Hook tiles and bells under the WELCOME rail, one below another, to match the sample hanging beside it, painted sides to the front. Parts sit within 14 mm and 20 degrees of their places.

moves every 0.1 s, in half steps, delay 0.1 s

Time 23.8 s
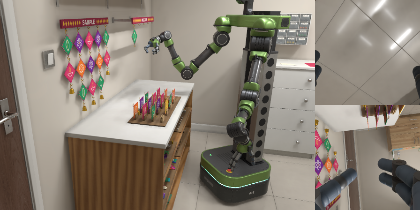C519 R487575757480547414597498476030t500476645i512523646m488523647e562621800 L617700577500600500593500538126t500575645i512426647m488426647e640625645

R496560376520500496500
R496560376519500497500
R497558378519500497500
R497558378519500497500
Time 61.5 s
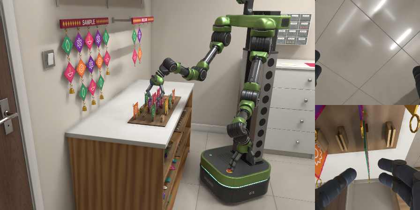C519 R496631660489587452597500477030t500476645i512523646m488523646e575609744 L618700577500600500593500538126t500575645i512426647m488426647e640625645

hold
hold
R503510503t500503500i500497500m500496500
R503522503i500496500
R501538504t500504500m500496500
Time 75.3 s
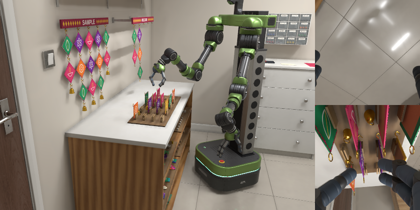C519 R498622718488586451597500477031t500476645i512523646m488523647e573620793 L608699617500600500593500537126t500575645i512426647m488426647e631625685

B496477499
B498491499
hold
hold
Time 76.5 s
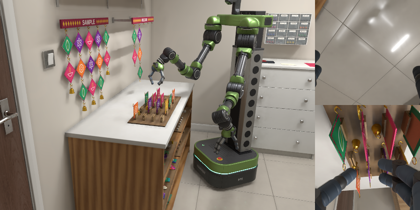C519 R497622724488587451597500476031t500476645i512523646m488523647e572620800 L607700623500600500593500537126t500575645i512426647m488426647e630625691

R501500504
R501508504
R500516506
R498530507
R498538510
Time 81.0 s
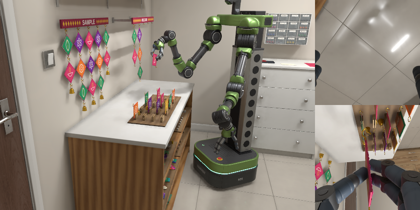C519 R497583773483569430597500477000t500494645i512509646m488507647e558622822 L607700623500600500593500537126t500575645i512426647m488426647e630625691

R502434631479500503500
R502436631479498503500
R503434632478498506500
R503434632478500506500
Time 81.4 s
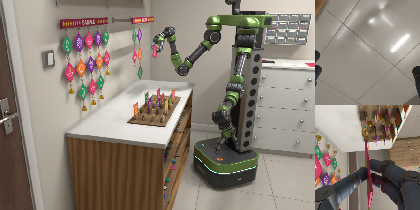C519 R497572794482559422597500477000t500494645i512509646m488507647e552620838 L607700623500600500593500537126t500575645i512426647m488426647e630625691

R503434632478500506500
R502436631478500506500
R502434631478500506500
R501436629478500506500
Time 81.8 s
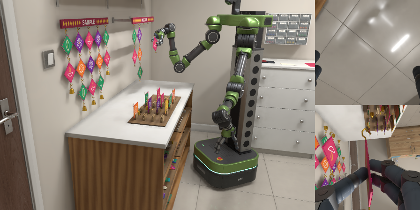C519 R497561816480549415597500477000t500494645i512509646m488507647e549616856 L607700623500600500593500537126t500575645i512426647m488426647e630625691

R497434627477500504500
R482440619477498504500
R461446611477498504500
R440460589478500506500
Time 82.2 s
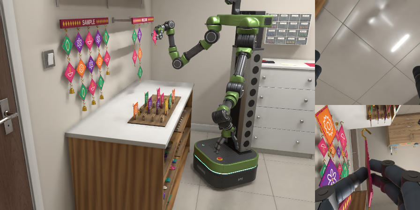C519 R494550836479537409597500478000t500494645i512509646m488507647e549611873 L607700623500600500593500537126t500575645i512426647m488426647e630625691

R426470567480500504500t500511495i500490496
R428482542483502504500
R442490524
R465496512494502502500
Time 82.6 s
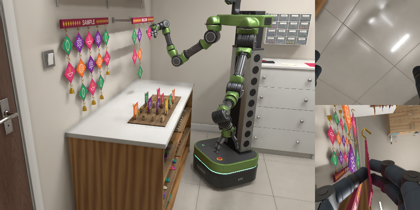C519 R483546845479527406597499478000t500494645i512509646m488507647e548607877 L607700623500600500593500537126t500575645i512426647m488426647e630625691

hold
R497498503
hold
hold
hold
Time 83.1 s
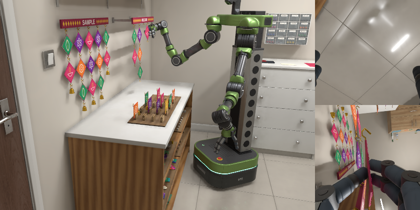C519 R480546845478526406597500477000t500494645i512509646m488507647e547607877 L607700623500600500593500537126t500575645i512426647m488426647e630625691

hold
hold
R504498499
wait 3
R491500502498498504500
R480498504497498508500
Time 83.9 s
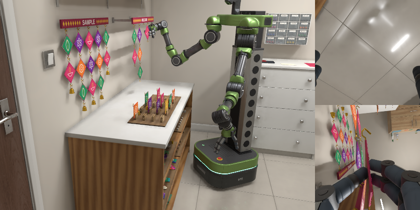C519 R480546845478526406597500477000t500494645i512509646m488507647e547607877 L607700623500600500593500537126t500575645i512426647m488426647e630625691

R470500505497498508500
R471500506
R478506506500500503500
R487510503
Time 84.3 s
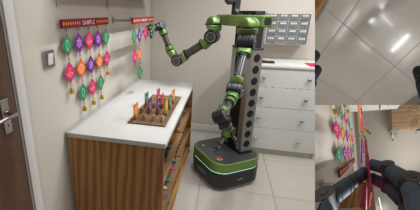C519 R476546846478524405598503478000t500494645i512509646m488507647e547606877 L607700623500600500593500537126t500575645i512426647m488426647e630625691

R491514502
R494514502
hold
R498504501
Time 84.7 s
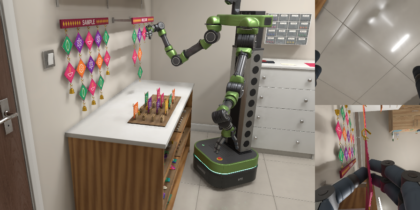C519 R474549846478524405597504478000t500494645i512509646m488507647e547607876 L607700623500600500593500537126t500575645i512426647m488426647e630625691

hold
hold
hold
Rt500506498i500495498m500494498
R501500502t500499500i500499500m500499500
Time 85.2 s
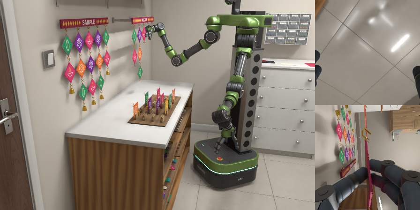C519 R473549846478524405597504478000t500493645i512509646m488507647e547608876 L607700623500600500593500537126t500575645i512426647m488426647e630625691

Rt500499500i500502500m500502500
R503502503t500498500i500503500m500503500
R506504516t500497500i500504500m500504500
R512510532t500491500i500508500m500508500
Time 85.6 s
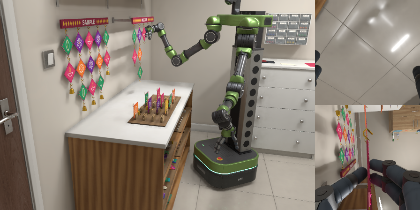C519 R473549847478524405597504478003t500491646i512512646m488510647e548608876 L607700623500600500593500537126t500575645i512426647m488426647e630625691

R517518557t500485500i500513500m500513500
R528524569i500510500
R555524558
R586522529m500503499
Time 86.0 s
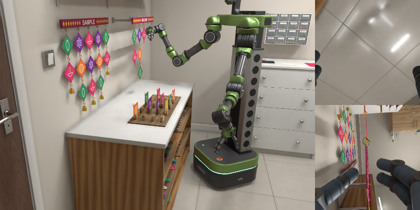C519 R477553856478524405597504478029t500477646i512523647m488522647e552610881 L607700623500600500593500537126t500575645i512426647m488426647e630625691

R610522489504500499500
R616528457507500499500
R606538427511498498500
R586546407515498495500
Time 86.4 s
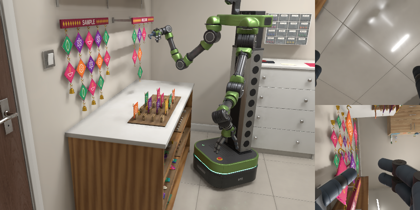C519 R495558852477527406597504477030t500476646i512523647m488523646e560619879 L607700623500600500593500537126t500575645i512426647m488426647e630625691

R555550389516498494500
R526552377516500494500
R505552371517500496500
R497550368517500496500
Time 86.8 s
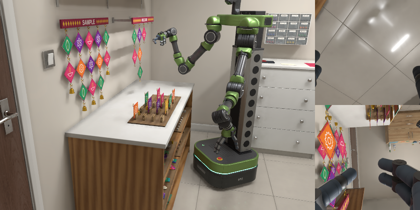C519 R501567833478536409597503478030t500476646i512523647m488523646e563626867 L607700623500600500593500537126t500575645i512426647m488426647e630625691

R492550369517500496500
R492550369517500496500
R492550369517500496500
R492550369517500496500
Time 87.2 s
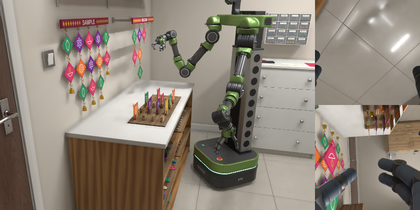C519 R500576810480546413598502478030t500476646i512523647m488523646e563629851 L607700623500600500593500537126t500575645i512426647m488426647e630625691

R491550370517500496500
R491550370517502496500
R491550370517502496500
R492550369516502497500
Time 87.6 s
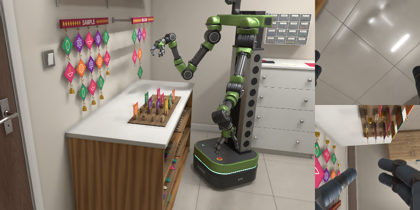C519 R498584788481555419598502478030t500476646i512523647m488523646e566630837 L607700623500600500593500537126t500575645i512426647m488426647e630625691

R492550369516500497500
R491550370516500497500
R491550370517502496500
R491550370517502496500
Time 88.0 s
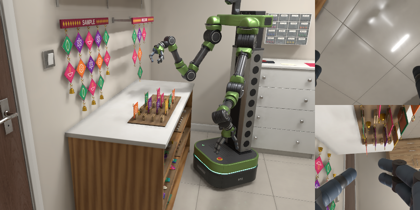C519 R496593766482563424598501478030t500476646i512523647m488523646e568629825 L607700623500600500593500537126t500575645i512426647m488426647e630625691

R491548370516502497500
R491550370516500497500
R491548370516500497500
R491550370516502494500
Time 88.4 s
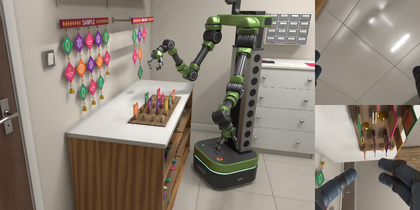C519 R494602744484570431598501478030t500476646i512523647m488523646e569626813 L607700623500600500593500537126t500575645i512426647m488426647e630625691

R491550370517502496500
R491550370516502497500
R491550370516500497500
R491550370516500497500
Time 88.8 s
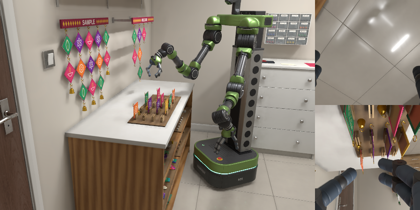C519 R492611722485577438597500477030t500476646i512523647m488523646e568619801 L607700623500600500593500537126t500575645i512426647m488426647e630625691

R489548372516502497500
R490550376516502497500
R492558393515502495500
R493568416513500497500
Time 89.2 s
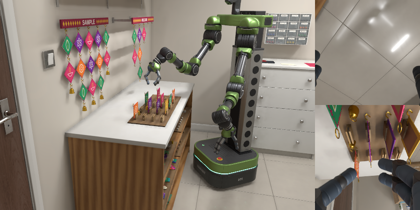C519 R490620701487583446597500477030t500476646i512523647m488523646e567607788 L607700623500600500593500537126t500575645i512426647m488426647e630625691

R496566450510500496500
R497554476507500499500
R499534496504502499500
hold
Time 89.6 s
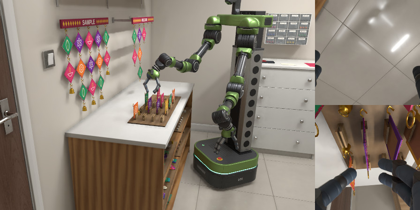C519 R490630694489586451597500477030t500476646i512523647m488523646e566601783 L607700623500600500593500537126t500575645i512426647m488426647e630625692

hold
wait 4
R500498506
hold
hold
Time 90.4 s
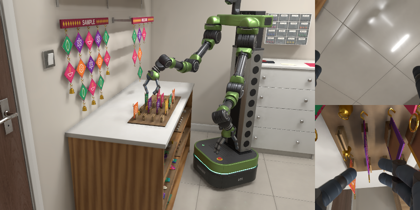C519 R489631694488587451597500476030t500476646i512523647m488523646e566601784 L607700623500600500593500537126t500575645i512426647m488426647e630625691

hold
R500508503t500505500i500496500m500497500
R503520503i500495500m500496500
R503538503t500506500i500495500m500496500
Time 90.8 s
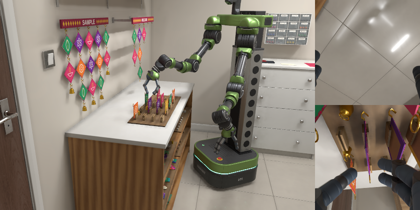C519 R489632694488587451597500477025t500479646i512521647m488521646e566602784 L607700623500600500593500537126t500575645i512426647m488426647e630625691

R503550503t500506500i500495500m500496500
R501556504t500506500i500495500m500496500
R501556504t500506500i500495500m500496500
R501550504t500506500i500495500m500496500
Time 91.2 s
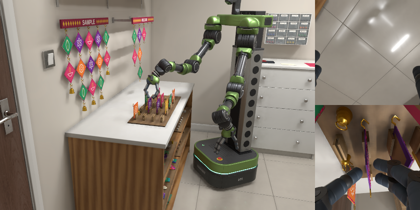C519 R489641695489587451597500477013t500486646i512515647m488516646e567604785 L607700623500600500593500537126t500575645i512426647m488426647e630625691

R501540504t500506500i500495500m500496500
R501524504t500506500i500495500m500496500
Rt500506500i500495500m500496500
Rt500504500i500495500m500496500
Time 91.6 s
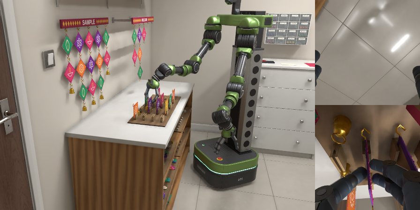C519 R489647695488587451597500477001t500493646i512510647m488512646e567604785 L607700623500600500593500537126t500575645i512426647m488426647e630625692

Rt500501500i500499500m500496501
Rm500495500
R503496503t500505498i500496498m500498499
R501482502t500511495i500492497m500496497
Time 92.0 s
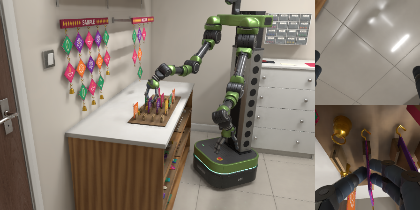C519 R489647695488587451597500476000t500493646i512509647m488509647e567604785 L607700623500600500593500537126t500575645i512426647m488426647e630625691

R501464502t500515493i500489496m500493496
R501432502t500514493m500491496
R503404503i500489495m500490496
R503378503i500488495
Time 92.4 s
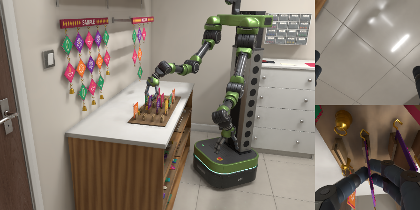C519 R489638695488587451597500476000t500495645i512509647m488510646e567603785 L607700623500600500593500537126t500575645i512426647m488426647e630625691

R502364506
R502358514
R502364533498500501500
R504388568491500502500
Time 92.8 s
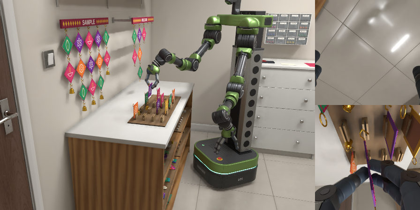C519 R489615696488586451597500476000t500495645i512509647m488510646e565598782 L607700623500600500593500537126t500575645i512426647m488426647e630625691

R505418604486500502500
R508450631481498503500
R508466644480498504500
R509476648480498504500
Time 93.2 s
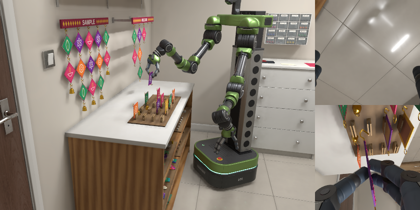C519 R490604715486581443597500477000t500495645i512509647m488510646e564609793 L607700623500600500593500537126t500575645i512426647m488426647e630625692

R511478650480500504500
R511478650481500503500
R509480651481500503500
R508480649481500503500
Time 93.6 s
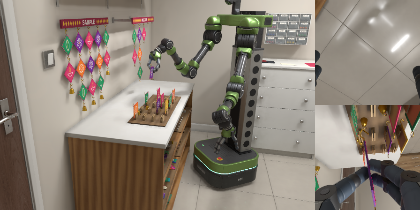C519 R492600739484574435597500477000t500495645i512509647m488510646e566621808 L607700623500600500593500537126t500575645i512426647m488426647e630625691

R508480649480500504500
R508478649481498506500
R509478648481498506500
R509478648481498503500
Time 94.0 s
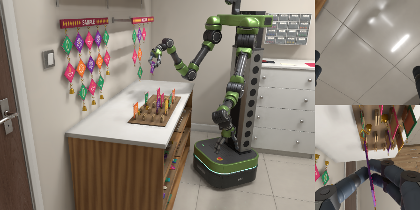C519 R493597763482566427597500477000t500495645i512509647m488510646e567628823 L607700623500600500593500537126t500575645i512426647m488426647e630625691

R508480647481500503500
R508480647480500504500
R508480647480500504500
R509478648480500504500
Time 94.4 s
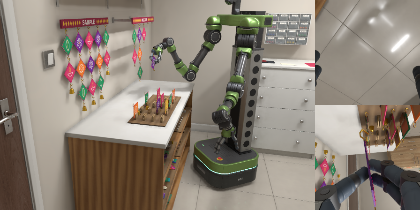C519 R494593787481557420597500477000t500495645i512509647m488510646e570633837 L607700623500600500593500537126t500575645i512426647m488426647e630625691

R509478648480500504500
R509478648481500506500
R508478647481500506500
R506478648481500506500
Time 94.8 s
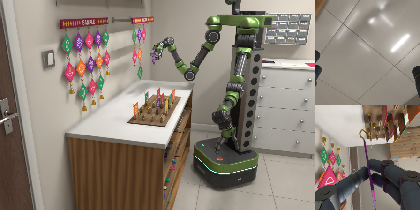C519 R495589811479547414597500477000t500495645i512509647m488510646e572634850 L607700623500600500593500537126t500575645i512426647m488426647e630625691

R502480646480498504500
R487480638480498504500
R467480627480500504500t500512494m500489495
R443482602480500504500
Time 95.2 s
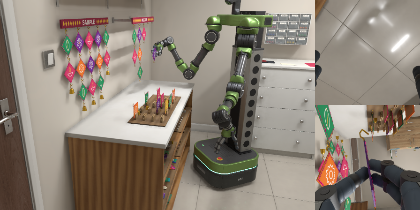C519 R494586834479536409597500477000t500495645i512509647m488510646e573633862 L607700623500600500593500537126t500575645i512426647m488426647e630625691

R426486577481500503500
R428490549484500503500
R440494528
R464496513494502502500
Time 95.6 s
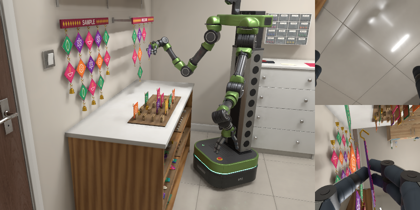C519 R482584845479527406598499478000t500495645i512509647m488510646e568629868 L607700623500600500593500537126t500575645i512426647m488426647e630625691

hold
R497498503
R501498502
hold
hold
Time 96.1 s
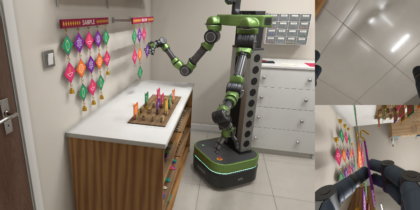C519 R480584845478526406597500477000t500495645i512509647m488510646e567628868 L607700623500600500593500537126t500575645i512426647m488426647e630625691

hold
hold
R504500499
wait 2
R502498499
hold
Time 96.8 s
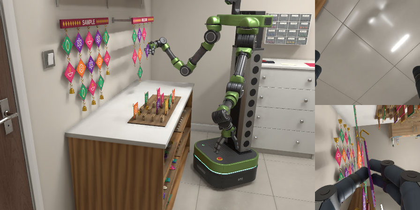C519 R480584845478526406597500477000t500495645i512509647m488510646e567628868 L607700623500600500593500537126t500575645i512426647m488426647e630625691

hold
hold
R490498506502494493500
R477496510502488487500
R468496512502488487500
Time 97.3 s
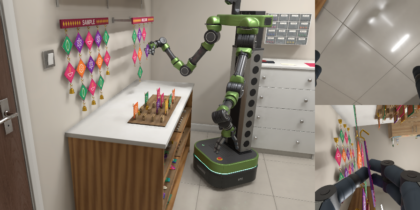C519 R479584845480527406598498479000t500495645i512509647m488510646e564626869 L607700623500600500593500537126t500575645i512426647m488426647e630625691

R468500512
R478506508
R488510505
R493512501
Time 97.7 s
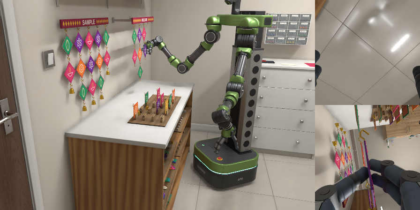C519 R474584847485528405598494483000t500495645i512509647m488510646e560623870 L607700623500600500593500537126t500575645i512426647m488426647e630625691

R493514501
hold
hold
R501500502
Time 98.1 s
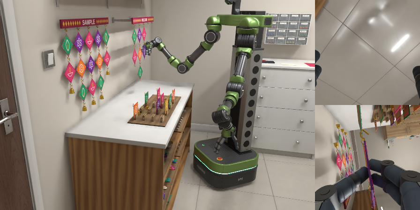C519 R473586847485528405598494483000t500495645i512509647m488510646e560623870 L607700623500600500593500537126t500575645i512426647m488426647e630625691

hold
hold
R501500502t500506498i500494498m500494498
Rt500499500i500499500m500499500
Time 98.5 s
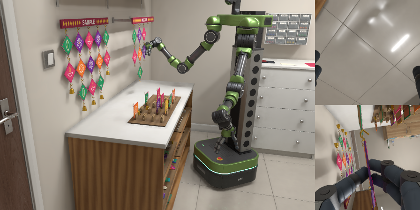C519 R473586847485528405598494483000t500495645i512509647m488510646e560623870 L607700623500600500593500537126t500575645i512426647m488426647e630625691

Rt500499500i500501500m500502500
R503502503t500498500i500503500m500503500
R506506516t500497499i500504499m500504499
R509510532t500489499i500508499m500508500
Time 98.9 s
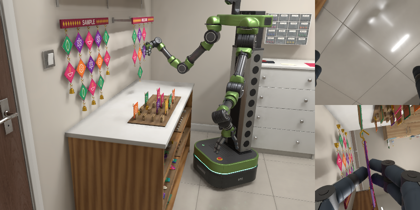C519 R473587847485528405598494483002t500493646i512511647m488512646e561623870 L607700623500600500593500537126t500575645i512426647m488426647e630625691

R517518557t500483499i500513499m500514500
R528522569t500486500i500510500m500510501
R557524557m500505500
R587522527
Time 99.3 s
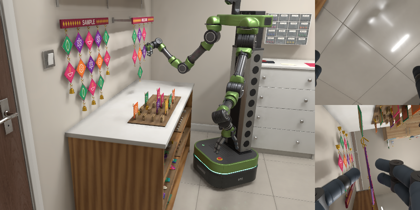C519 R475590856485528405598494483029t500477645i512522646m488524647e564624874 L607700623500600500593500537126t500575645i512426647m488426647e630625691

R610524489506500500500
R616528457510500499500
R606534427517500498500
R589540404523500496500
